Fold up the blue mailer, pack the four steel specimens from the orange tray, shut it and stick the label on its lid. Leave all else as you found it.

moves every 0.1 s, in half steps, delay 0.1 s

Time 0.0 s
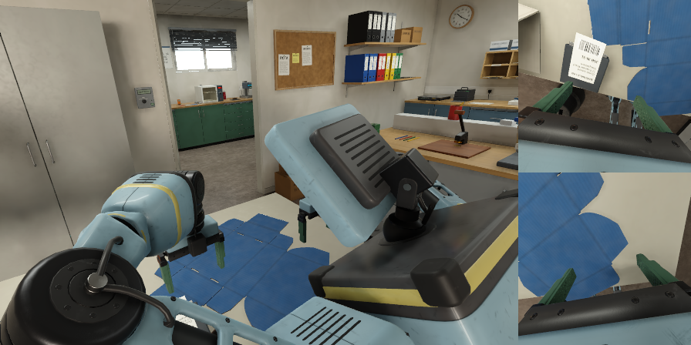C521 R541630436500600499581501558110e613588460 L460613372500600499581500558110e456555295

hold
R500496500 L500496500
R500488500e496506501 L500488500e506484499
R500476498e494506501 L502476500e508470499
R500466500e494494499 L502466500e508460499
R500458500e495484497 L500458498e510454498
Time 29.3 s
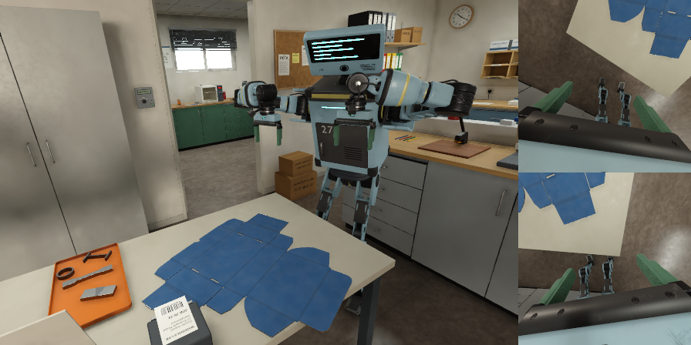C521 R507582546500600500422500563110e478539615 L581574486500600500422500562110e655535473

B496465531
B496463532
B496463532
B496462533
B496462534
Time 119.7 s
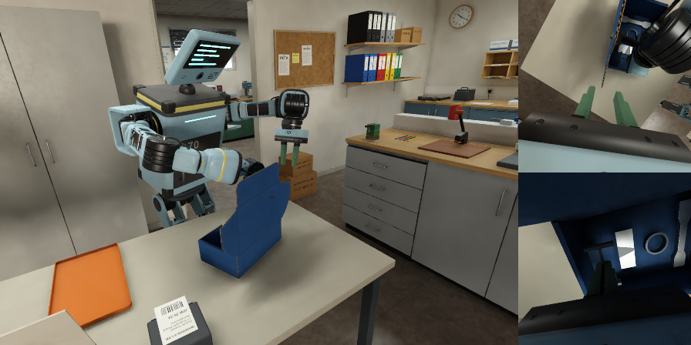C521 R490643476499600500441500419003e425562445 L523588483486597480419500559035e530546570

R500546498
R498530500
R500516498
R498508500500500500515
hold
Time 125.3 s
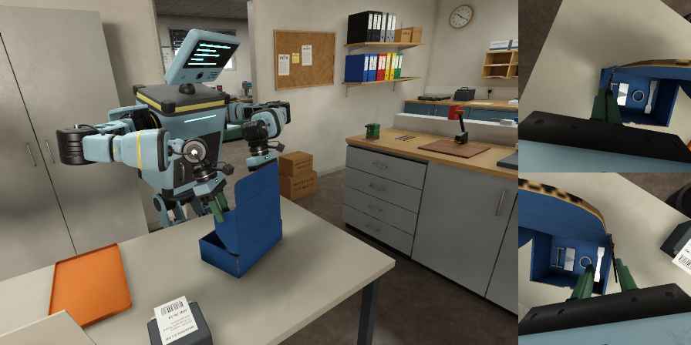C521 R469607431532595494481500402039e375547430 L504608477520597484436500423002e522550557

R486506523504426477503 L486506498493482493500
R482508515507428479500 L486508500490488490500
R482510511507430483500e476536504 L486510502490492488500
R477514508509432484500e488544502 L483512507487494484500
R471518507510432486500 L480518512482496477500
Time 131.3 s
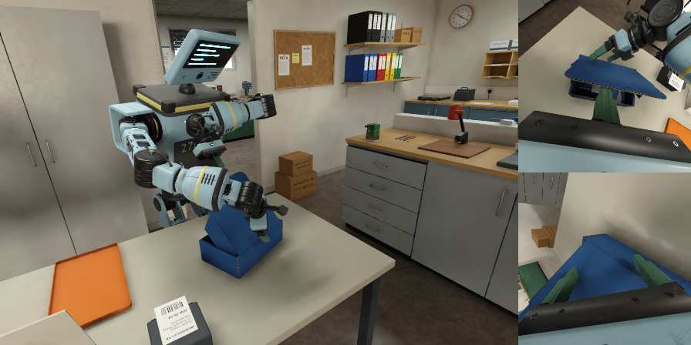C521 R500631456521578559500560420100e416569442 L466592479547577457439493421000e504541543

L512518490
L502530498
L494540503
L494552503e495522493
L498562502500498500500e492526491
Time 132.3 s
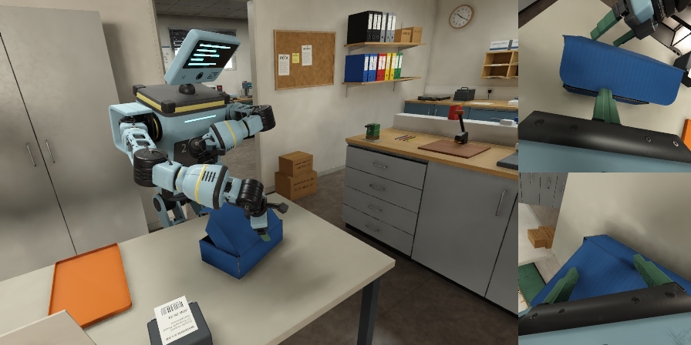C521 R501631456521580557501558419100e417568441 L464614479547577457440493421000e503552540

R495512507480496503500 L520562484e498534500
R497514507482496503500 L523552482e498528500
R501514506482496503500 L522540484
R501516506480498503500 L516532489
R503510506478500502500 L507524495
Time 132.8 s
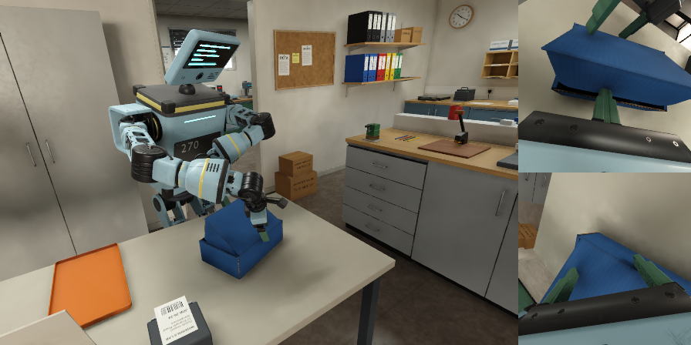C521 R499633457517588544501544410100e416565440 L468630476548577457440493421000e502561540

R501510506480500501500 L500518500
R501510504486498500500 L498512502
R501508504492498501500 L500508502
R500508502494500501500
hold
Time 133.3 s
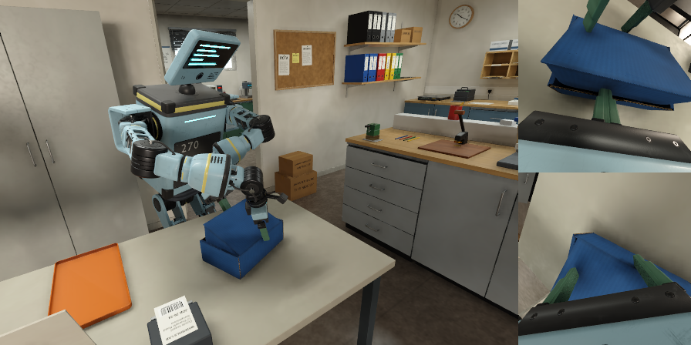C521 R500634458516593533502533406100e417562440 L468634477548577457440493421000e502564540

R500506502
hold
L502498498
L494492503
R500508502494500501500 L492482514500502500500
R501510504488500500500 L494472527504510501500
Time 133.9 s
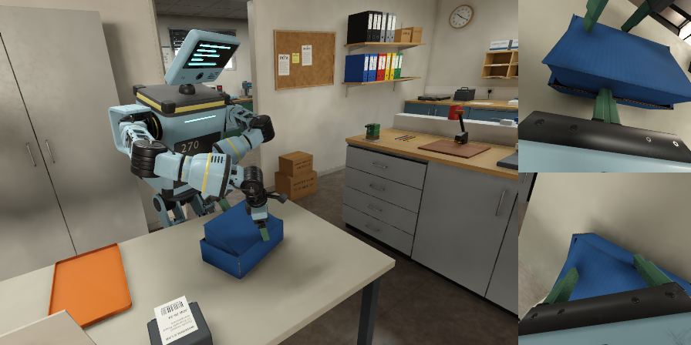C521 R500634458516593532502532405100e417561440 L467634477548577457440493421000e501564540

R503512504482500501500 L507466541513522504500e543458525
R503514504476500502500 L536460557526540508500e576440556
R503516504472502501500 L560458565532552509500e598434585
R503514504474502500500 L564462564530552511500e589440594
R503506504482500501500 L555472548526548510500
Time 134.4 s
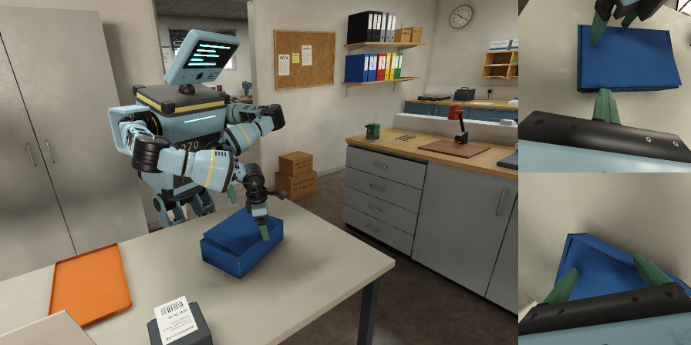C521 R499636459515598516502516401100e419558441 L473624489532585459420501439000e517552552

R504492501494500501500 L548484518517544505500
R501474494504502499497 L544494495511546502500
R493454481510506496500e473478484 L547498480506554501500e521476541
R481446473513510494486e458474477 L553500475504560501500e516472536
R465448463513514492500 L554500473504558501500e513480530
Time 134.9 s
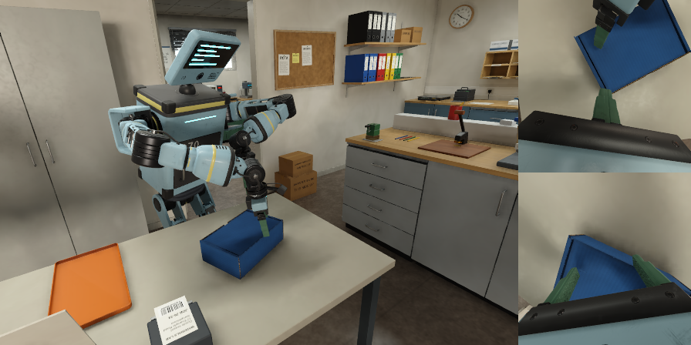C521 R499632457516598512500512401097e418554441 L486620493510592462402503482000e529544569

R454454457510518490500 L549500476504556501500e509498519
R449452452510520488489 L549500478504556499500
R447452450510520488500 L547500478504556499500
R445450449510522488496 L547500480504556501500
R450458456509520490500 L542500483504548501500
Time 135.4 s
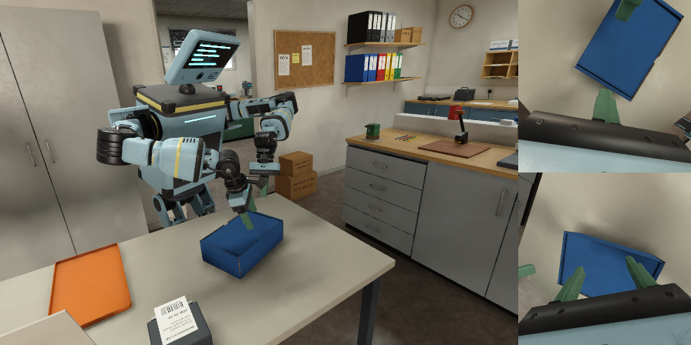C521 R487618445528594518485523404074e397549432 L500620486489593466406502534000e532544574

R459468464507514493500 L534502486502538500500
R476480478503508495500 L521502490500526500500
R492492491
hold
R500500500
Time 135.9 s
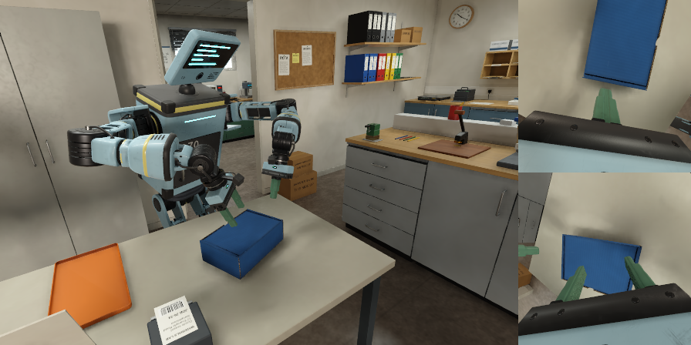C521 R478610437536591518476528407070e383548430 L508620483479594472420500561000e532551573

R500500500500500500497 L500500500
R490504491506508497497e484498499
R476512480511520494496 L502500500
R453522459520538488500
R431530443532556482494
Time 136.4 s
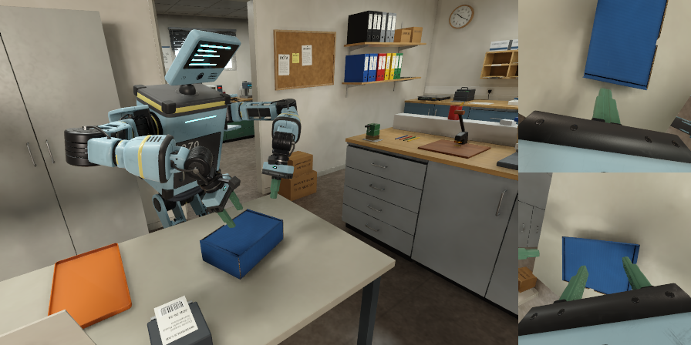C521 R476611435539590519470532410063e379548430 L508620483479594472420500560000e532551573

R417538427539568479500
R412540422541572477494e384530524 L500500500
R411538420539572477500e396522530
R411538418539572477494e410518531 L502500500
R411544416539570477500 L500506500502500500500
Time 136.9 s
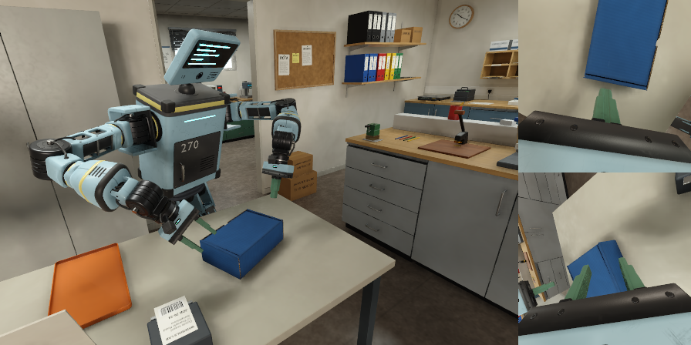C521 R455620416566573515437565458051e350557434 L508619483479594472420500560000e531550573

R415538415537568478500
R429532429532556482495 L502498500
R456522457518536489500
R480512475509520494500
R485510482508514497500
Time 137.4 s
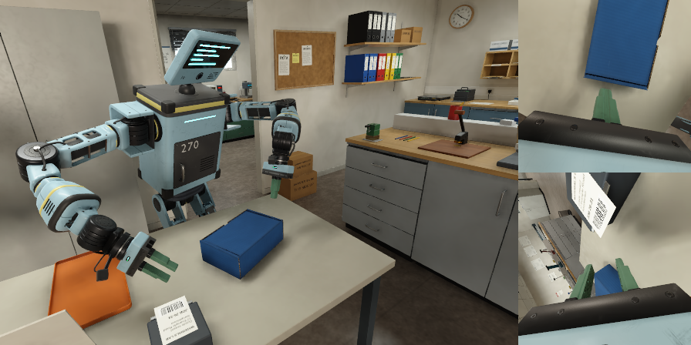C521 R435630397581559494442580515040e337560440 L508620483479594473420500560000e531550572

R485508482508514497500
R483508481507514495500
R483510481507514495500
R483510483508514497500
R485510482508514497500
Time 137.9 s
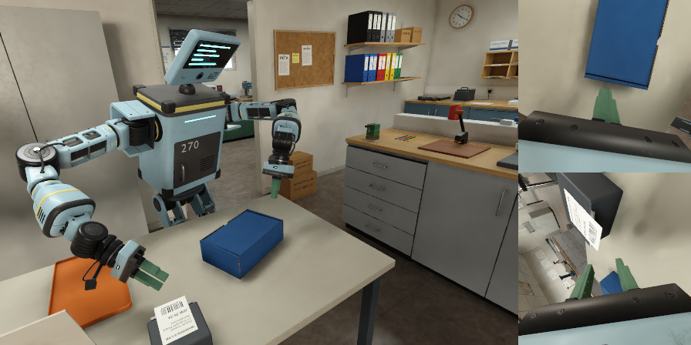C521 R431632392582556487448581528040e335561441 L508620483479594473420500560000e531550572

R483510481509514494497
R480512479509516494500
R480512477509516494500
R480510479507516495500
R485508484506512497500
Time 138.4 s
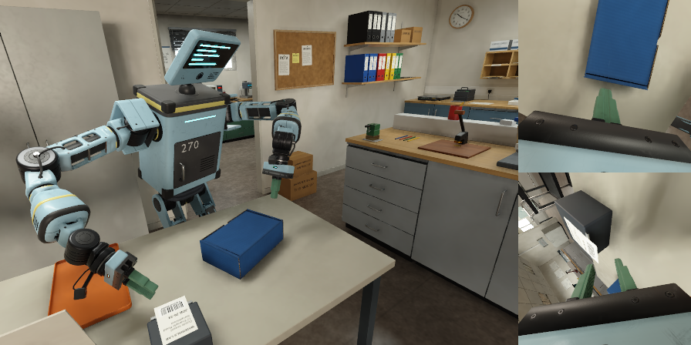C521 R426635386582554480457580541037e334565442 L508620483479594473420500560000e531550572

hold
hold
hold
R512500498
R523502492e512522498
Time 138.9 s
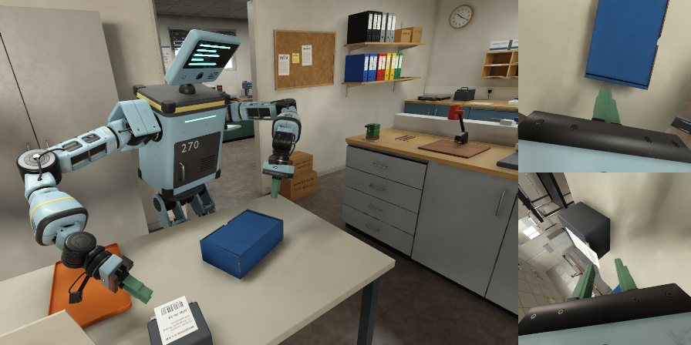C521 R424636384581554477460580545037e333566443 L508620483479594473420500560000e531550572

R536502488e519532495
R542504487e527532491
R546500486
R540496487500500500491
R531498491500500500500
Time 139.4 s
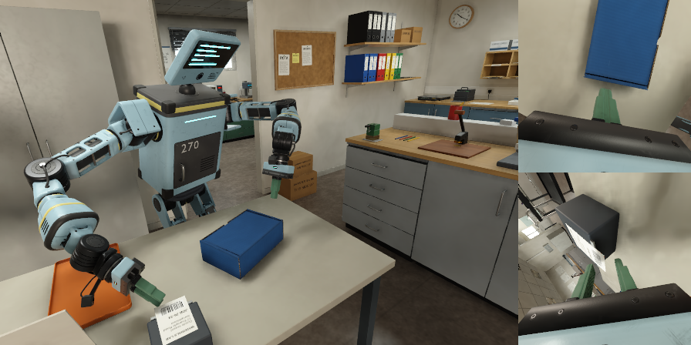C521 R434636381581554478460580545037e339573441 L508620483479594473420500560000e531550572

R523492492500500500472
R513486494
R514474485498502498485
R507490495
R502492498
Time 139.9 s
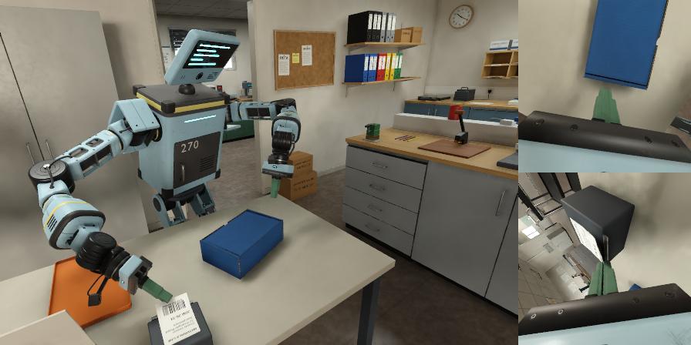C521 R439633379581554478460580545000e343574439 L508620483479594473420500560000e531550572

R500496500
L500500500
hold
hold
hold
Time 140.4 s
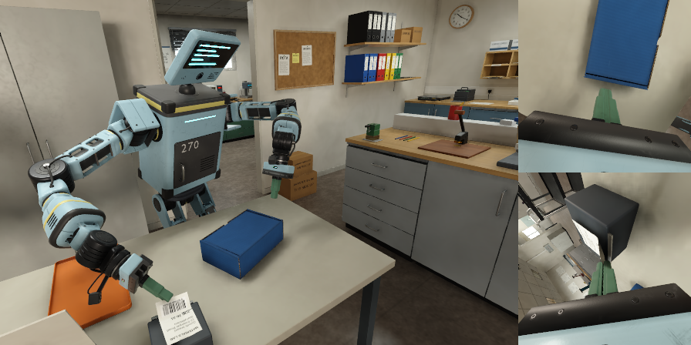C521 R440632379581554477460580545000e343573439 L508620483479594473420500560000e531550572

hold
hold
hold
hold
R500494498504500501500
R501486496511502502500
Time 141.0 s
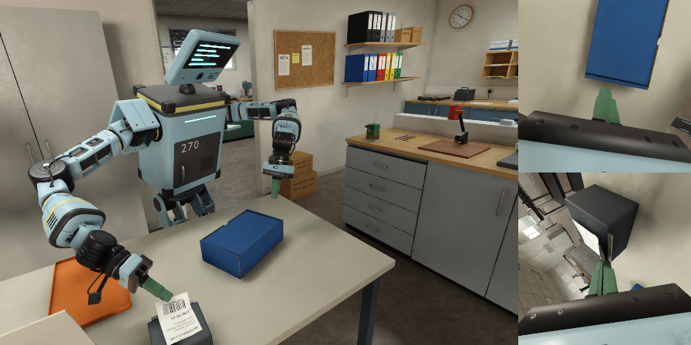C521 R440632379581554478460579546000e343573439 L508620483479594473420500560000e531550572

R505474491519504505500
R508462488528504509500
R511450482537506514500
R517442479543508517500
R529436481546506521500
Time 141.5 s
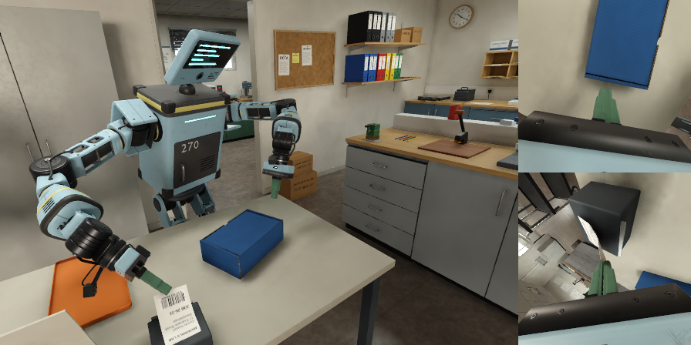C521 R441622375575565490456562565000e347569436 L508620483479594473420500560000e531550572

R538432483546504523500
R547436504544500523500 L500500498
R557450535536496520500
R560468569522490512500e544478495 L495500497500498500500
R559486597509484505500e496490499 L495500497
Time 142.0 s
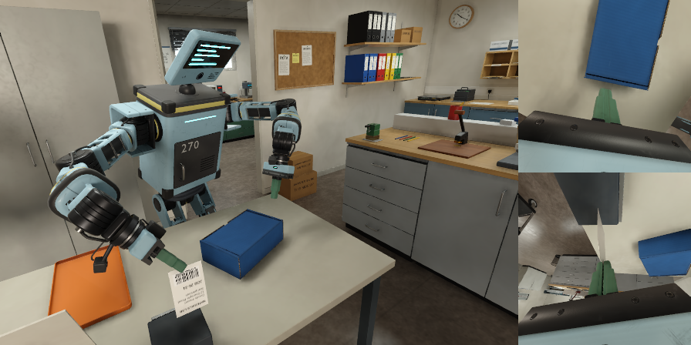C521 R454606378562577517448524582000e372564430 L508620483479594473420500560000e531550572

R556498612502482502500e478500502 L493500495
R557504618500480500500e484506501 L495500495
R559500618500480498500e496504501 L497498494
R559502620500480500500e508504501 L495500495
R559500620500480500500e520504501 L495498493
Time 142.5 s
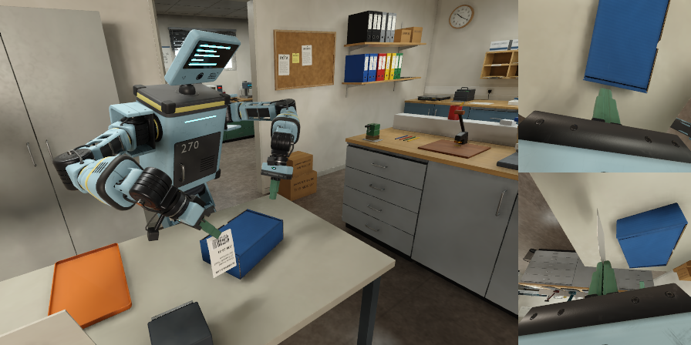C521 R469605409556578528434521572000e370563430 L507620482480594473420500560000e531551571

R557504618502480500500e528506499 L495502495
R554504617502480498500 L495500495
R554506615500480498500 L495500495
R546504594500484500500 L497498496
R532506568502490500500 L498500498500498500500
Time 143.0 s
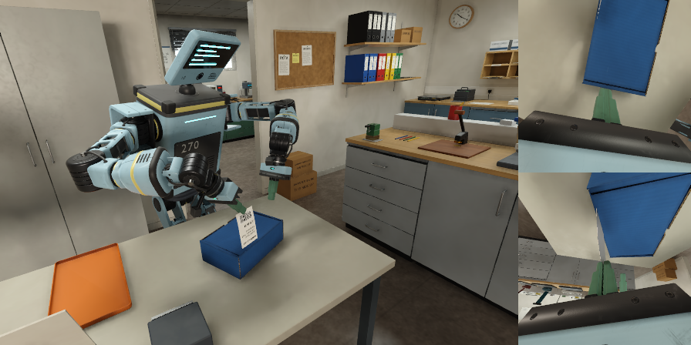C521 R483606437551577537423522560000e379565430 L506620480480594473420500560000e530551569

R517504538502494500500
R507502515 L498500498
hold
hold
hold
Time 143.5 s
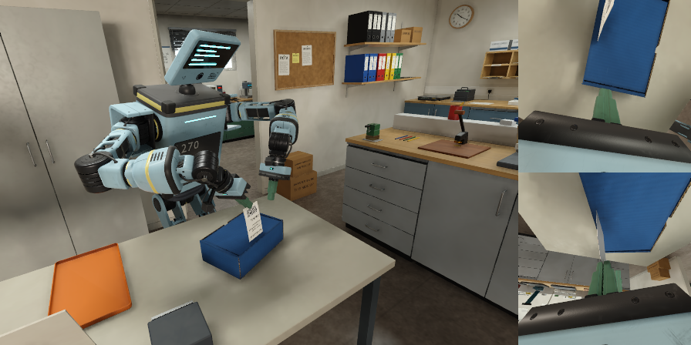C521 R487607447549577541420521556000e384566431 L505620480480594472419500559000e530550569

R496508503 L497502494
R491516508 L492504489498500500500
R481524517500502500500 L487508482
R472530525e469502499 L482510475496502503500
R464530528 L479510471
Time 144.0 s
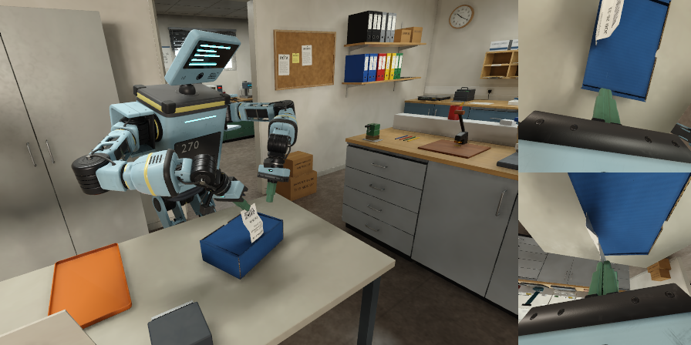C521 R484611450549577540420521557000e381568431 L503621477479594472419500559000e529552567

R462528529 L479510471496500503500
R462536527 L479512471
R468542524 L479512471496500503500
R477546518 L481510469496500503500
R482550513 L479510469496500503500
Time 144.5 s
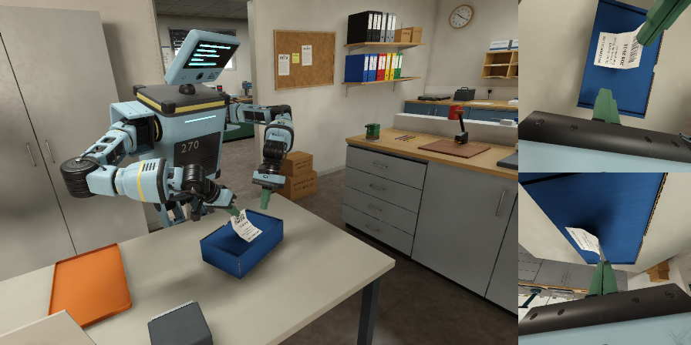C521 R475621457549577540421521557000e372570431 L497624469477592469420500560000e524556561

R489542508 L474514466
R495530505 L469516461498500500500
R496516503 L462520454e456514455
R498508500 L459524450e449516452
L459524450e446520454
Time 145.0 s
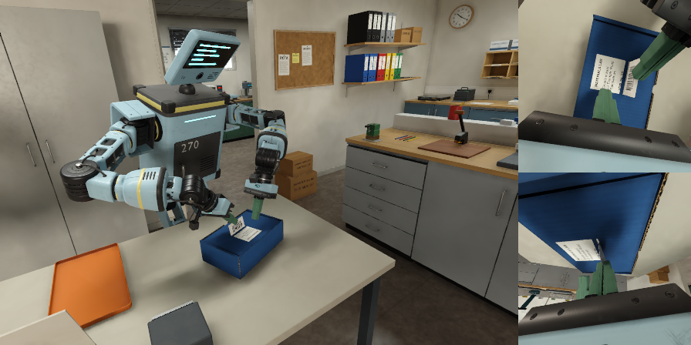C521 R473628459550577540421522557000e370573432 L489628458476591467420500560000e516560551

R498508500 L464526457e449524460
L477524469e461520472
L487524486e477516486
L497518492
L502512498
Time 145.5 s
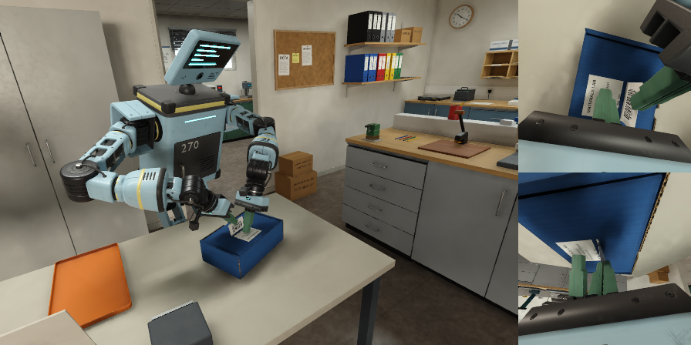C521 R473629459550577540421522557000e370573432 L482635450476591468420500560000e504566542

hold
L500502500
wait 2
L500504498
L500506498
L500508500
L500512500
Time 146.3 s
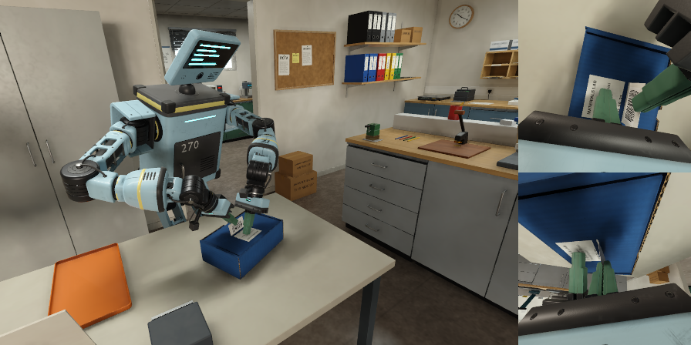C521 R473629459550577540421522557000e370573432 L482636450476591467420500560000e503567542

hold
hold
R500500498500500500500
hold
hold
hold
R500500498500500500500
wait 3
R500502498500500500510
R498504500500500502507
R496504501503500504500
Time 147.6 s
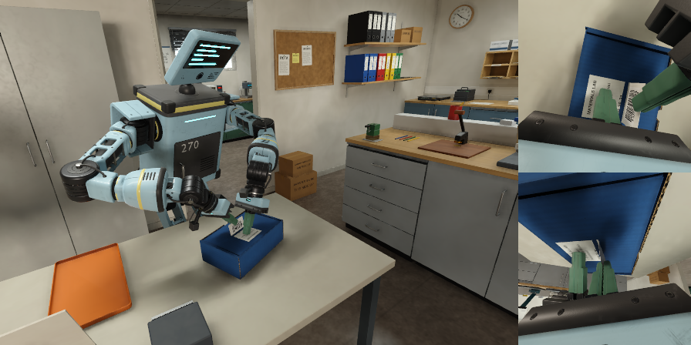C521 R473629458551577539421524556002e370573432 L482636450476591467420500560000e503567542

R500504500
R500504500500500502512
R494504503
R487502506
R471502511
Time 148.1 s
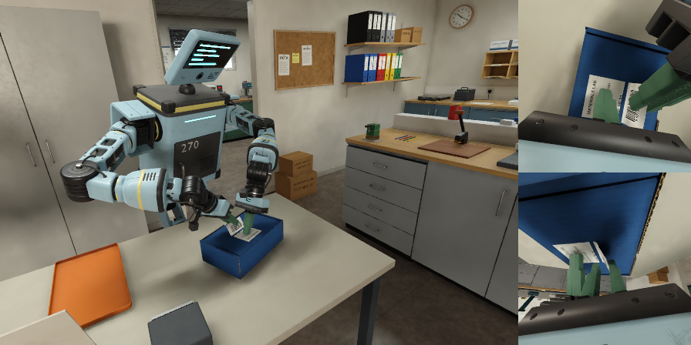C521 R472630459549577540420521557016e370573432 L482636450476591467420500560000e503567542

R459500507
R448494493
R447490476
R458490467
R472494468
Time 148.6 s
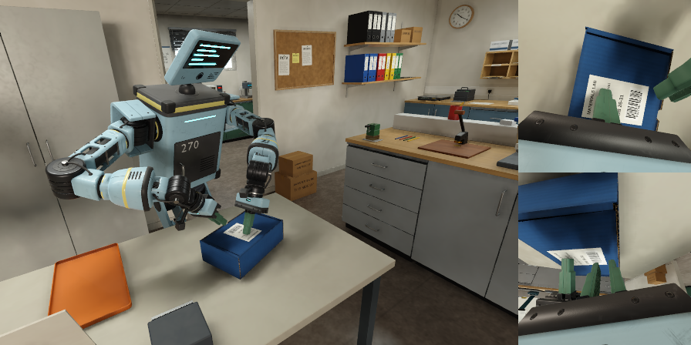C521 R461628459549577540421522557016e358571433 L482636450476591467420500560000e503567542

R487498482
R497500494
hold
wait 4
R504502497
hold
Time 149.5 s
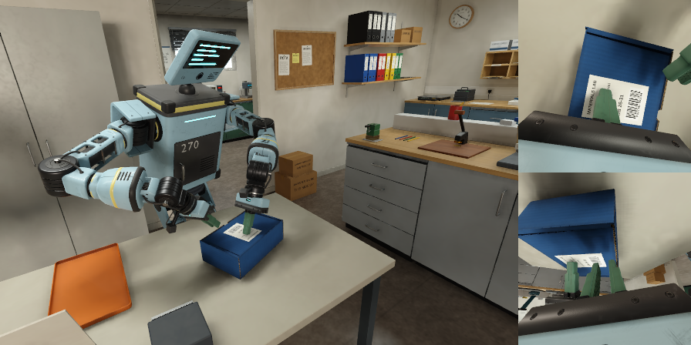C521 R457627455549577540420521557016e355569434 L482636450476591467420500560000e503567542

hold
R502502498 L500510500
R504506487507500505500 L498506500504500497500
R508512476516502511500 L494500501509500494510
R513518467523502516500 L485496509518500487506
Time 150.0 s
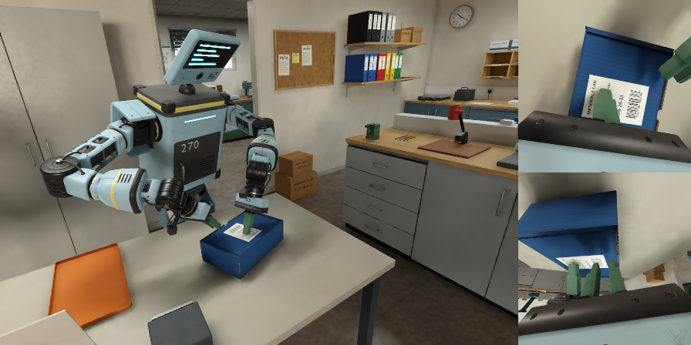C521 R458628453547577543420517557016e356570434 L482636450477592469420500560000e503567542

R512524465523502516500 L478492514523500482508
R508528474516502511500 L484494511518500485500
R504530487509500507500 L493500505
R501520496
L500500502502500500500
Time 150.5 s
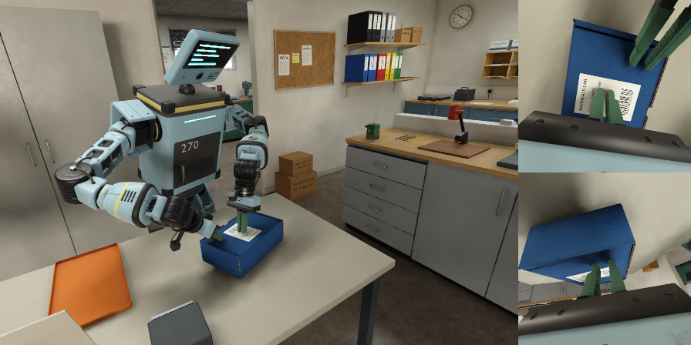C521 R460635446540574554420500560016e365575433 L478635452487597481420501560006e496563537

R500504500 L500500500
hold
hold
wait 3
R500506502 L498504502496500501500
R500508502 L495506505492500501500
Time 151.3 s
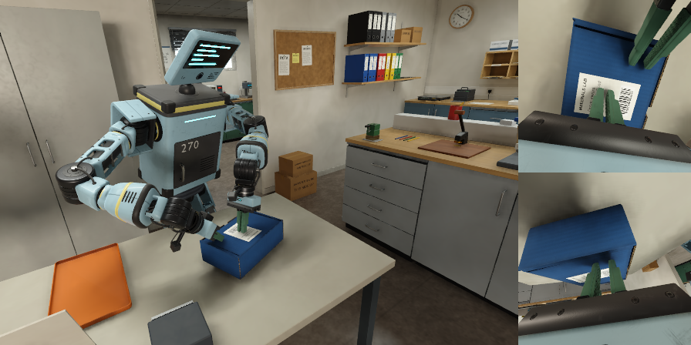C521 R460635446540574554420500560016e366575433 L478635452487597482420500560006e495563536

R500514502 L497510505492500503500
R498518502498502500500 L497514505494500503518
R498520502 L498514502
L500512500498500500535
hold
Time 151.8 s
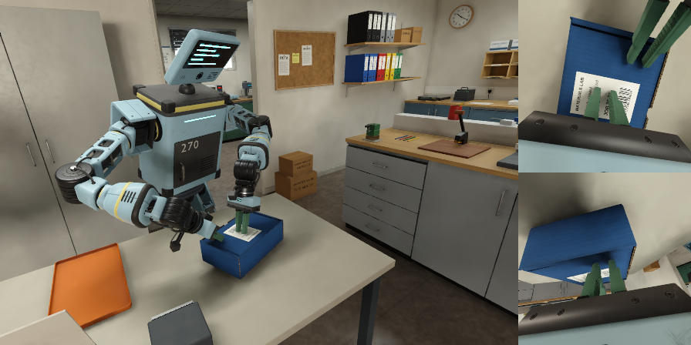C521 R460635446541574553420501560016e365575433 L478637453486596476420503559023e500564539

L494514501502500502500
L492514501
L494514501502500500521
hold
hold
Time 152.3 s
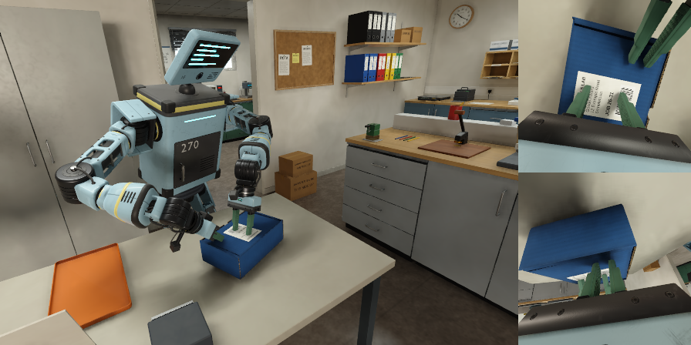C521 R460635446541574553420501560016e365575433 L478637453486596475419503559050e500564539

hold
L494514501500502500522
hold
L492514501
hold
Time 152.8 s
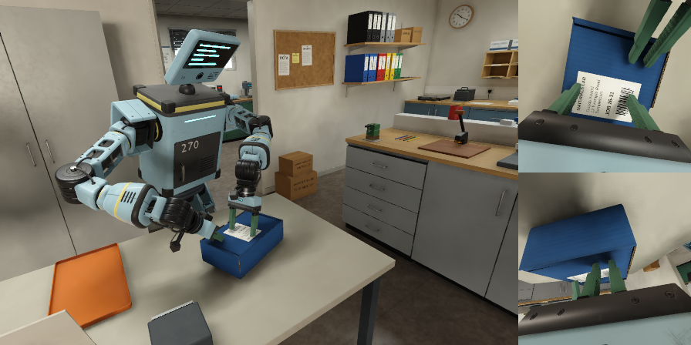C521 R460635446541574553420501560016e365575433 L478637453485596475419502559084e500564539

L494512499502500498508
R498518502 L496510499
R498514502 L494504499500500500500
R498500502e502490498 L498486502500500502500
R496484499498500502506 L506466511502498502500
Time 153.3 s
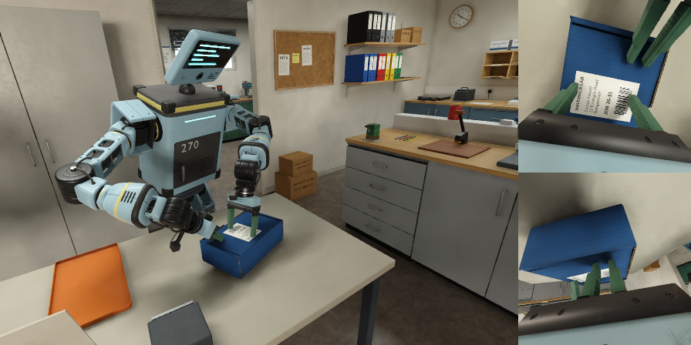C521 R460635446541574553420501560016e365575433 L478637453485596477419502559092e500564539

R490460488496498501500 L522444535504492501500e545448525
R480446477494494499512 L533438563508488501500e564436544
R465442463492490499500 L543438584510484500500e573436561
R457442449490488500512 L548440593510480500500e571438571
R454442443488488498500 L551440595510480500500e564440576
